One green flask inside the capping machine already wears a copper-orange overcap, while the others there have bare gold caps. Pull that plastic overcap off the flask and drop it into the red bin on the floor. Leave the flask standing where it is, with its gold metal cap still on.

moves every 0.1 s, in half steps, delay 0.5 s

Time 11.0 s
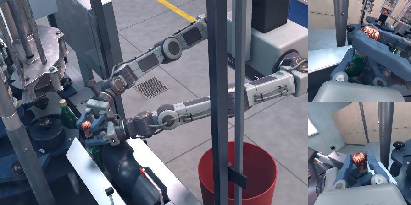C540 R422717486461505408408500540028e486716580 L420730488402521499499500600023e534716503

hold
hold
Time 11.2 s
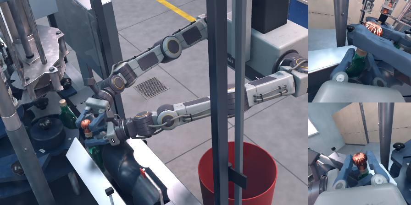C540 R422715485461505408408500539030e486715580 L420730488402521499499500600023e534716503

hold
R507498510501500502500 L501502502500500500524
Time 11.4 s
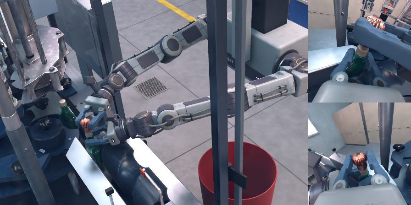C540 R422713486461505408408501540030e486715580 L420730488402522499499500600023e534716503

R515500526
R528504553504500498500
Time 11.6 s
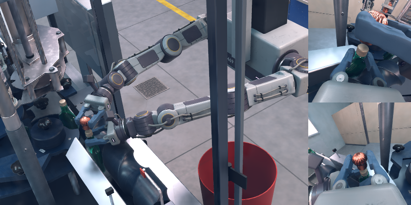C540 R422712486461506408408500539030e486714580 L420730488402522499499500600023e534716504

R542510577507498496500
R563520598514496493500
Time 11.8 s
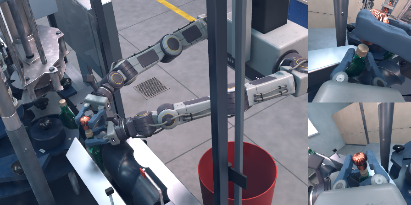C540 R422712486461506408408500539030e486714580 L420730488402522499499500600023e534716504

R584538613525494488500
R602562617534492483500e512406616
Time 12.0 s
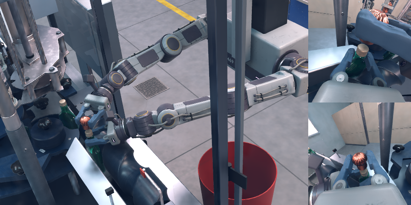C540 R422712486461506408408500539029e486713581 L420730488402522499499500600023e534716504

R611582613538492482500
R614598602540492483500
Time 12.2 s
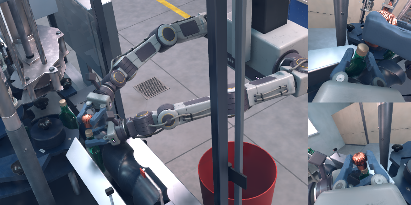C540 R424712489460505408408500540028e482704588 L420731488402522499499501600032e534716503

R614612592539492483500
R615622580539492483500 L502498499
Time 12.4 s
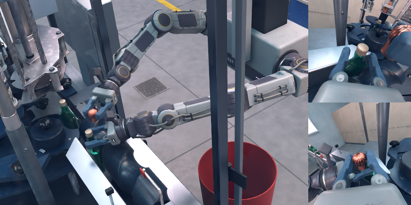C540 R428713496460508409408500540028e480695598 L420731488402522499499500600047e534716503

R612630570537492484500 L508498498
R610634562535492485500 L520494499
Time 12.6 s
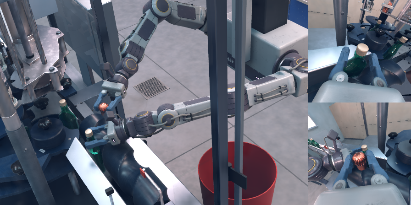C540 R434716504462515409408500539028e480687609 L420730488402522499499500600047e534716503

R609638556533494486500 L534492501
R609640551533494486500 L551488504
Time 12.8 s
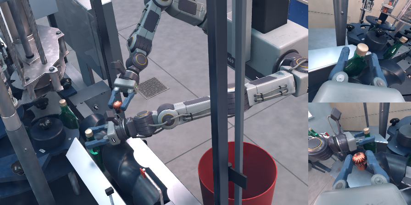C540 R445725515465529411407501537028e482682616 L420731488402522499499500600047e534716503

R609642549531494487500 L567488505
R610642547531494485500e491538422 L579486511500502500510
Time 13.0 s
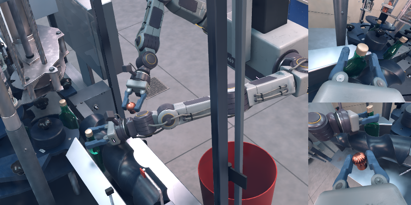C540 R455735522469540414406501535028e483679620 L420731488402522499499500600047e534716503

R609642545529494486500 L585486514
R609642545529494486500 L587486518502502499519
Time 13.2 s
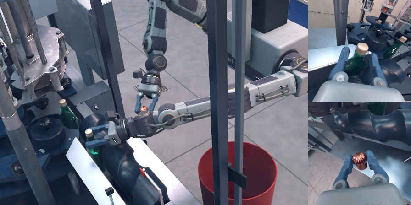C540 R464745528472549418406502533028e483679620 L421730488403522499499500600047e535715500

R606640544530494488500 L586488521
R606640544530494488500 L585488523500500500516
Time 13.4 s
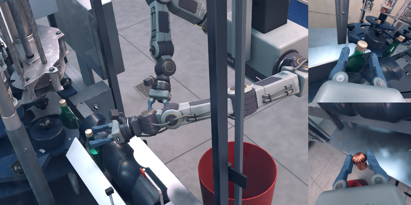C540 R471754531475555421405503532028e482681617 L424730488402522499499501600047e539711494

R607638546530496488500 L584490526
R610638547528496489500 L581492529
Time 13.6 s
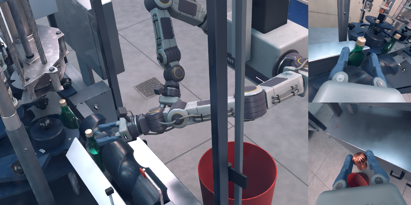C540 R482769536479565427405504530028e481684611 L431728489402522498499501600047e545708487

R610636549528496489500 L579494530
R609636551528494489500e524642448 L572494529
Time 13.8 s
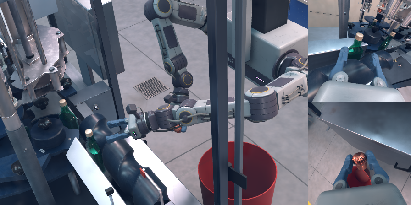C540 R491781539483571432405505529028e480689603 L439727490402522499499500600056e552705482

R609632554527494487500e522656481 L562496528
R606626557527494487500e524654499 L546496522
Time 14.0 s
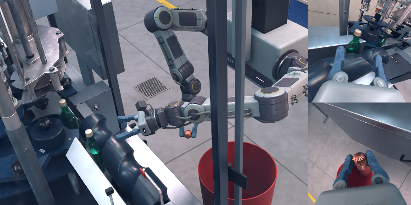C540 R500793543487577438404506528028e480696595 L446726492402522499499500600072e558703478

R601616557526496490500e528646513 L532498516
R591602554524496490500e536622514 L518500509
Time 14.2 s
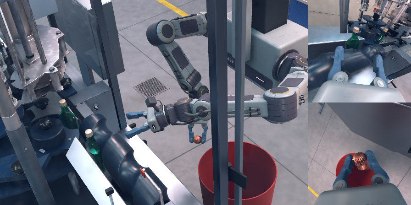C540 R509804547490583445404507528028e482706587 L453725494402522498499501600072e563701475

R576584547521496492500e537598516
R557562539514498493500e528572517
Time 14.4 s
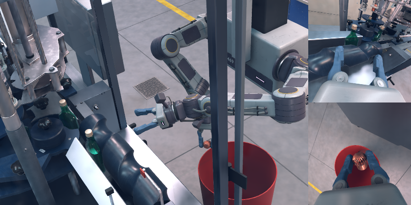C540 R518816551494587451404508527028e485717582 L459725497402522499499501600072e568700473

R538540528509498496500e518552518 L501500502
R524524517505500497500e508532516
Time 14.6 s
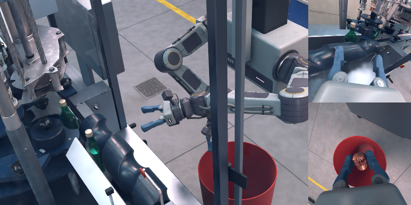C540 R527827555498591458404510526028e486731581 L464724499402522499499501600072e571700472

Re503516510
R504504503502500499500
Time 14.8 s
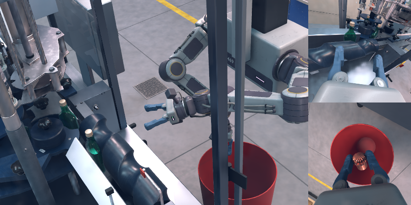C540 R535836560501593464404511526028e489742582 L466724500402522499499501600072e572699471

hold
hold
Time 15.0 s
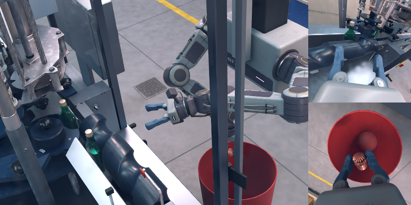C540 R540842563503595469404511525028e492749583 L466724500402522499499501600072e573699471

hold
R500500500500500500522
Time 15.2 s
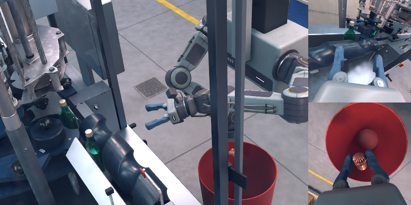C540 R543845565504596471404512525028e493752585 L466724500402522499499500600072e573699471

hold
hold
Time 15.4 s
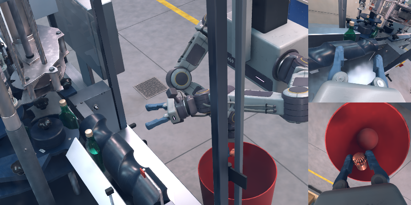C540 R543845565504596471404512525028e493753586 L466724500402522499499500600072e573699471

hold
hold
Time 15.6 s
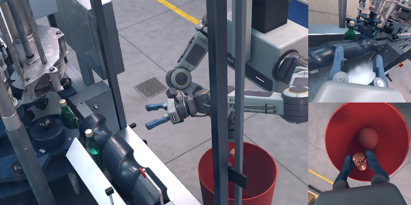C540 R543845565504596472404512525028e493753586 L466724500402522499499500600072e573699471

hold
hold
hold
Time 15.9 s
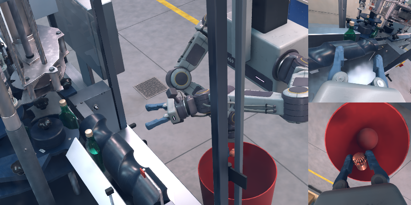C540 R543845565504596472404512525028e493753586 L466724500402522499499500600072e573699471

R500496500500500500522
R499480503
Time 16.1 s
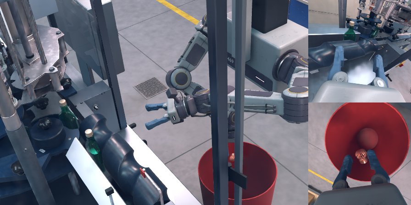C540 R543845565504596472404512525040e493753586 L466724500402522499499500600072e573699471

R498460505
R498434510
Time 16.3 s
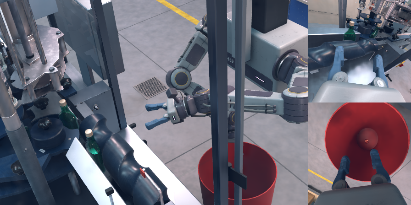C540 R543845565504596471404512525050e493753586 L466724500402522499499500600072e573699471

R499418512
R499414512
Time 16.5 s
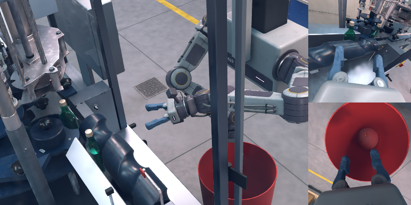C540 R543845565504596471404512525050e493753586 L466724500402522499499500600072e573699471

R498420510
R497438508
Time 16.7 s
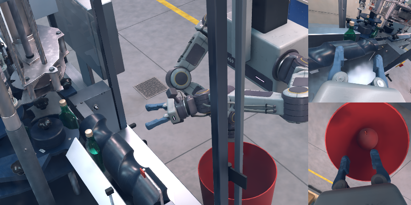C540 R543844565504596471404512525050e493753586 L466724500402522499499500600072e573699471

R498456505
R499476503
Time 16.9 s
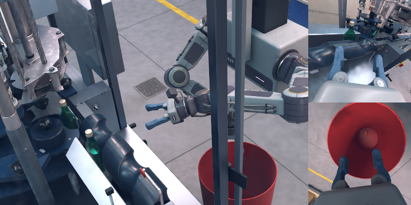C540 R543840566504596472404512525063e491751586 L466724500402522499499500600072e573699471

hold
hold
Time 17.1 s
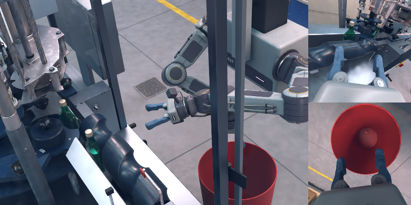C540 R543832567505596471404512525072e489747586 L466724500402522499499500600072e573699471

hold
hold
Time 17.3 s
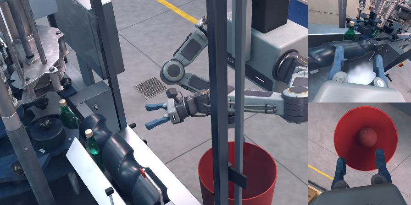C540 R543828568505596471404512525072e488745586 L466724500402522499499500600072e573699471

hold
hold
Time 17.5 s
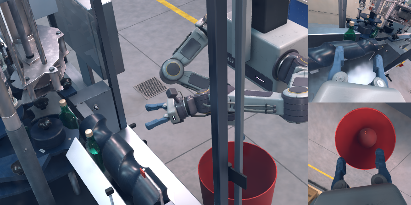C540 R543824568505596471404512525072e487743585 L466724500402522499499500600072e573699471

hold
hold
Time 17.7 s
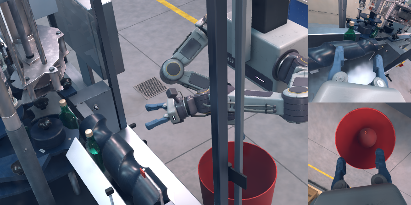C540 R543823569505596471404512525072e488743585 L466724500402522499499500600072e573699471

hold
hold
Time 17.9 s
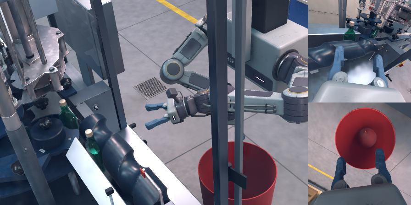C540 R543823568504596471404512525072e488743585 L466724500402522499499500600072e573699471

hold
hold
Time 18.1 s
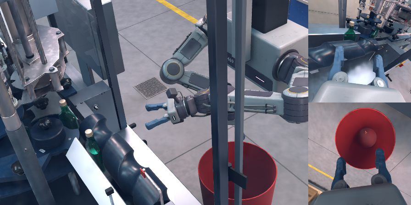C540 R543823568504596471404512525072e488743585 L466724500402522499499500600072e573699471

hold
hold
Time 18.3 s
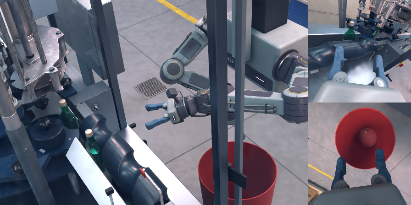C540 R543823568504596471404512525072e488743585 L466724500402522499499500600072e573699471

done
